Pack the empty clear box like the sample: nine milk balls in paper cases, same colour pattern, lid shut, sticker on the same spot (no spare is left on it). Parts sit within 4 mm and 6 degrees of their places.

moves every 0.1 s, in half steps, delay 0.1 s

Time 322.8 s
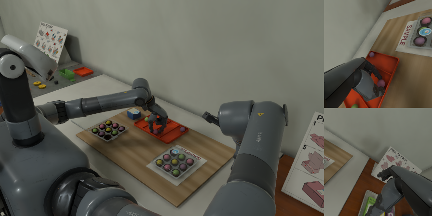C529 R559626398500600500580500559096t517487622i529606623m506607625r482607621e512581298 L492677519479598497407480470009t517472623i525437625m506456574r487460566e392641493

L486460497
L470446493500500497500m500500498
L448450490501500493500
L421468485500500492500
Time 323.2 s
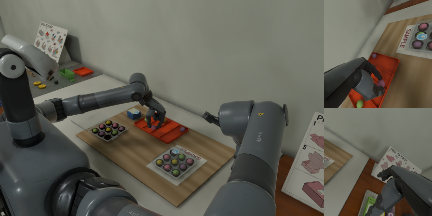C529 R559627398500600500580500559096t517487622i529606623m506607625r482607621e512581298 L487668518481598498406482470008t516471624i525437625m506456571r487460564e385638494

L405484484500500492500
L401494483500500492500
L400500481500498492500
L401500480500498492500
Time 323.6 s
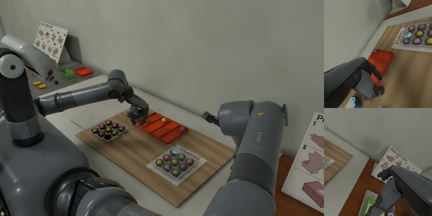C529 R559626398500600500580500559096t517487622i529606623m506607625r482607621e512581298 L467665514488599499405489470008t516471624i525437625m506456571r487460564e360635488

L401502480500500492500
L403508481500500492500
L414514484500500492500
L434518487500500492500
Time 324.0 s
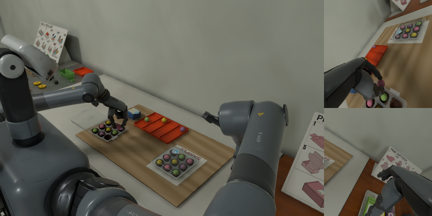C529 R559626398500600500580500559096t517487622i529606623m506607625r482607621e512581298 L446666510496600500405496470008t516471624i525437625m506456571r487460564e339633474

L456516493500500494500
L477510497500500497500
L492504500
hold
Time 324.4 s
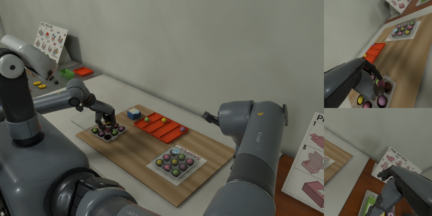C529 R559626398500600500580500559096t517487622i529606623m506607625r482607621e512581298 L438669508500600500405500470008t516471624i525437625m506456571r487460564e334636466

hold
hold
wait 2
L499518499
L499532496
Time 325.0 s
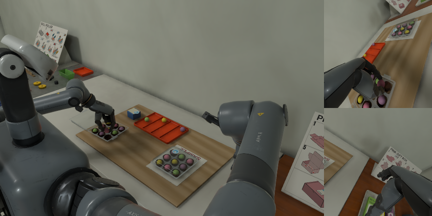C529 R559626398500600500580500559096t517487622i529606623m506607625r482607621e512581298 L438669509500600500405500470008t516471624i525437625m506456571r487460564e334637466

L500530497
L500520500
hold
hold
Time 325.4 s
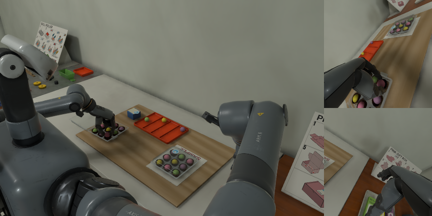C529 R559626398500600500580500559096t517487622i529606623m506607625r482607621e512581298 L438675508500600500405500470008t516471624i525437625m506456571r487460564e334638465

L500500500
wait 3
Lt501499500i500501500
Lt501500500i500501500
Lt500501500i500499500
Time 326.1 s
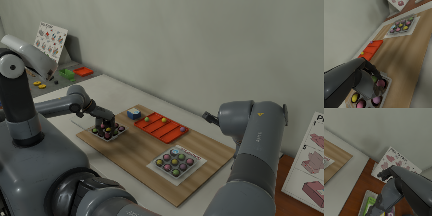C529 R559626398500600500580500559096t517487622i529606623m506607625r482607621e512581298 L438675508500600500405500470008t517471624i525437625m506456571r487460564e334638465

Lt499502500i500498500
Lt499502500i500497500
Lt500503500i500496500
Lt501508500i501492500m500500502r500500502
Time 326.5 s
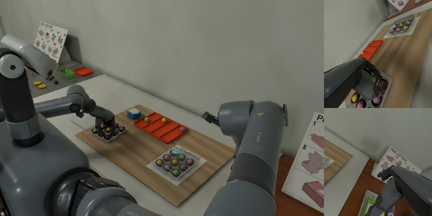C529 R559626398500600500580500559096t517487622i529606623m506607625r482607621e512581298 L438675508500600500405500470012t516473624i525434625m506456571r487460564e334638465

Lt501511500i501489500m500500503
Lm500500503r500500502
Lm500500502r500500502
hold
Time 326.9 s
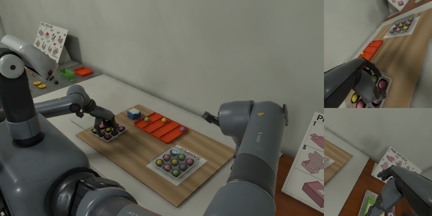C529 R559626398500600500580500559096t517487622i529606623m506607625r482607621e512581298 L438675508500600500405500470027t517483624i526424625m506456574r487460566e334638465

hold
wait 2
L499496501
L499488501
L496478504
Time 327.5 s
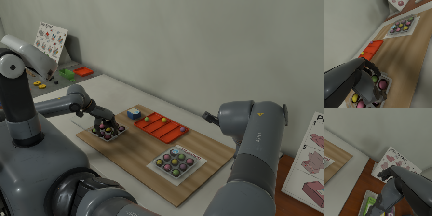C529 R559626398500600500580500559096t517487622i529606623m506607625r482607621e512581298 L438674508500600500405500470028t517484624i526423625m506456575r487460567e333638465

L493468507
L487462513497496500500
L483462520494486500500
L477468528492478500500
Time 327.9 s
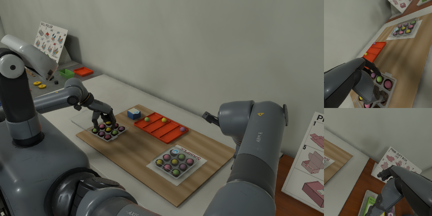C529 R559626398500600500580500559096t517487622i529606623m506607625r482607621e512581298 L435667511500600498406499465028t517484624i526423625m506456575r487460567e333636466

L470476535489470497500
L466486539487466499500
L464496541486466500500
L463500539487466499500
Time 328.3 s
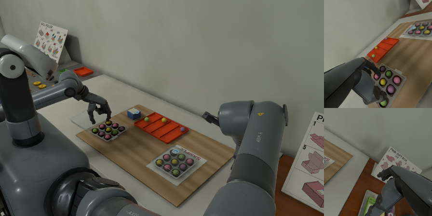C529 R559626398500600500580500559096t517487622i529606623m506607625r482607621e512581298 L428663519503599489417496444028t517484624i526423625m506456575r487460567e333637465

L463500539487466499500
L463502539486466500500
L464500541487466499500
L464500541487466499500
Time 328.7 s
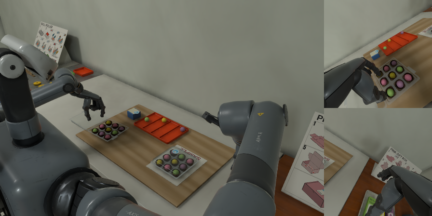C529 R559626398500600500580500559096t517487622i529606623m506607625r482607621e512581298 L420663529509597479437489423028t517484624i526423625m506456575r487460567e333638464

L463500539487466499500
L463500539487466499500
L463500539487466499500
L463500539487466499500
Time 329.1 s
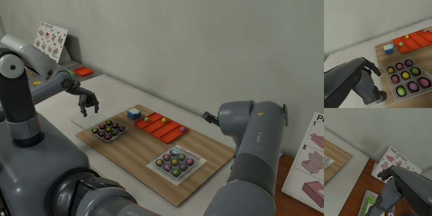C529 R559626398500600500580500559096t517487622i529606623m506607625r482607621e512581298 L413663536517595473455483412028t517484624i526423625m506456575r487460567e333638464

L463502539486466500500
L463502539486466500500
L463502539487466499500
L463502539489466500500
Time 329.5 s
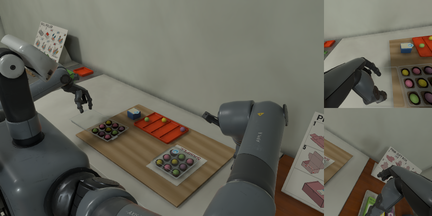C529 R559626398500600500580500559096t517487622i529606623m506607625r482607621e512581298 L405663545526591468479473406028t517484624i526423625m506456575r487460567e334637467

L463506539489466500500
L464510538487466499500
L466516537487466499500e506490511
L469518531487468499500e506490511
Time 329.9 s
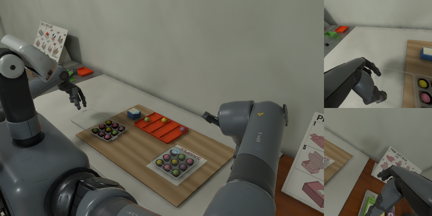C529 R559626398500600500580500559096t517487622i529606623m506607625r482607621e512581298 L397665554535588467503463407028t517484624i526423625m506456575r487460567e336635469

L477516523489470500500e506494509
L486510514492476500500
L491506506494486500500
L497502503497494500500
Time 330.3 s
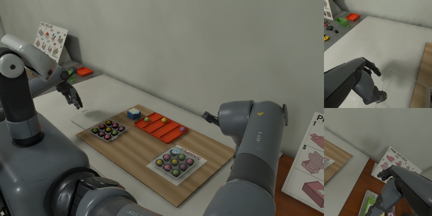C529 R559626398500600500580500559096t517487622i529606623m506607625r482607621e512581298 L394668557542585467520456412028t517484624i526423625m506456575r487460567e337634471

L500500500500498500500
hold
hold
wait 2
L504518501
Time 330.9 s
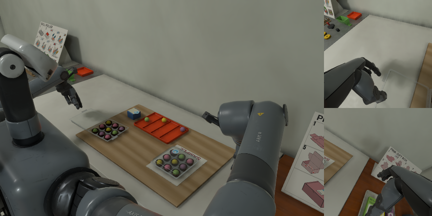C529 R559626398500600500580500559096t517487622i529606623m506607625r482607621e512581298 L394668557542585467520456412028t517484624i526423625m506456575r487460567e337634471

L510536501
L511538497
L510530493
L511518489
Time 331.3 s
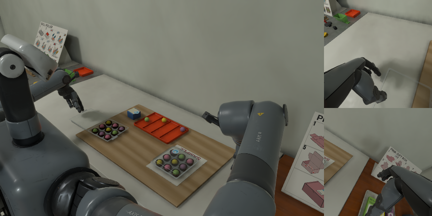C529 R559626398500600500580500559096t517487622i529606623m506607625r482607621e512581298 L396675557542585467520456412028t517484624i526423625m506456575r487460567e337637470

L514504489
L511488492500498503500
L507474496503498506500
L507460496506500509500
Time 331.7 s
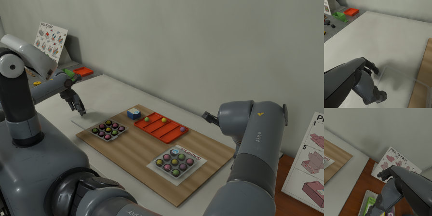C529 R559626398500600500580500559096t517487622i529606623m506607625r482607621e512581298 L398674555541586468521457412028t517484624i526423625m506456575r487460567e337636470

L510448493508502511500
L516432487513502516500
L526422480515500518500e494456511
L538418471515500521500
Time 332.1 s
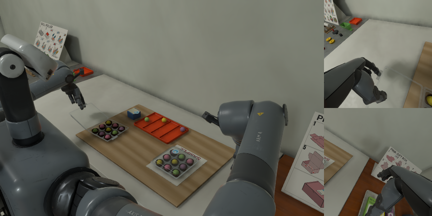C529 R559626398500600500580500559096t517487622i529606623m506607625r482607621e512581298 L401662553532591475525467409028t517484624i526423625m506456575r487460567e336629472

L551422461517500523500
L562432455517500523500
L568442449517500523500
L575454445517502523500
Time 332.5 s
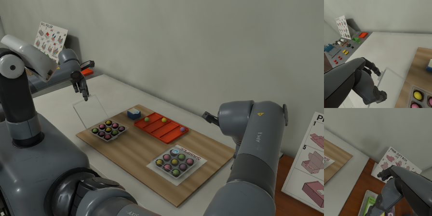C529 R559626398500600500580500559096t517487622i529606623m506607625r482607621e512581298 L412646544516598488529484406028t517484624i526423625m506456575r487460567e339617477

L577468444515502521500e535394527
L560482455511500514500e531396514
L540494469504500507500e524424504
L528500478503500503500e523456506
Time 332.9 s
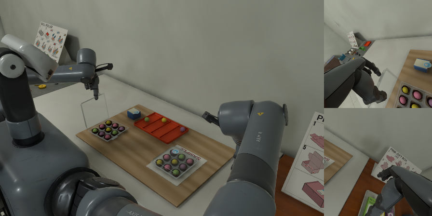C529 R559627397500600500581500559096t517487622i529606623m506607625r482607621e512581298 L426640534502600499530498405028t517484624i526423625m506456575r487460567e346597481

L527500479503500503500e521494516
L530502479e521524524
L528504480e521536524
L507502493e504506504
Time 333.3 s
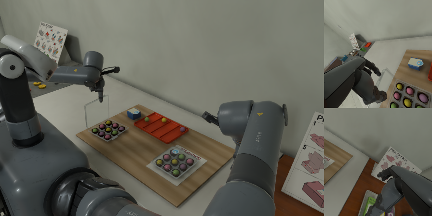C529 R559626398500600500580500559096t517487622i529606623m506607625r482607621e512581298 L431641529500600500531500405028t517484624i526423625m506456575r487460567e350599485

L484500504
L475508506
L480518500
L499524487
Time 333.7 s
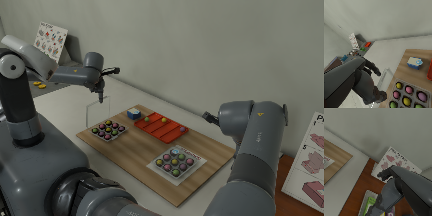C529 R559626398500600500580500559096t517487622i529606623m506607625r482607621e512581298 L429642529500600500531500405028t517484624i526423625m506456575r487460567e347590480

L519528470
L538532454
L554532444
L558540439
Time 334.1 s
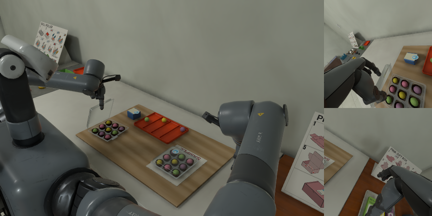C529 R559626398500600500580500559096t517487622i529606623m506607625r482607621e512581298 L434649522500600500531500405028t517484624i526423625m506456575r487460567e352607487

L555552442
L546562449
L534566458
L523560472
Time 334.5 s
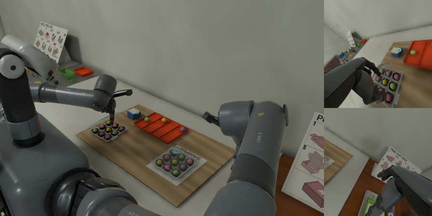C529 R559626398500600500580500559096t517487622i529606623m506607625r482607621e512581298 L445660510500600500531500405028t517484624i526423625m506456575r487460567e363622493

L516552485
L509538492
L504526496
L501516499
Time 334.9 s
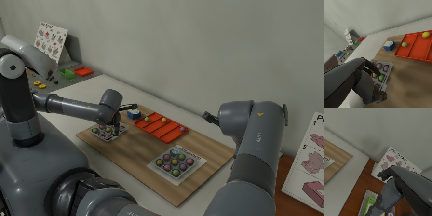C529 R559626398500600500580500559096t517487622i529606623m506607625r482607621e512581298 L448670507500600500531500405028t517484624i526423625m506456575r487460567e365628493

L500514500
L500512500
hold
hold
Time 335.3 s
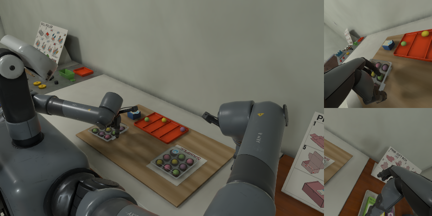C529 R559626397500600500580500559096t517487622i529606623m506607625r482607621e512581298 L448672507500600501531501405028t517484624i526423625m506456575r487460567e365628493

hold
L500500500
L500490503
L504474513i500501499e503480506
L508464523e507464510
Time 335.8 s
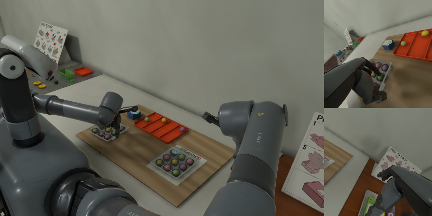C529 R559627398500600500580500559096t517487622i529606623m506607625r482607621e512581298 L448670507500600500531500405028t517484624i526423625m506456575r487460567e366627493

L508472525e506468509
L508486525i500499501e506478506
L504494516i500499501e503488503
Le500498500
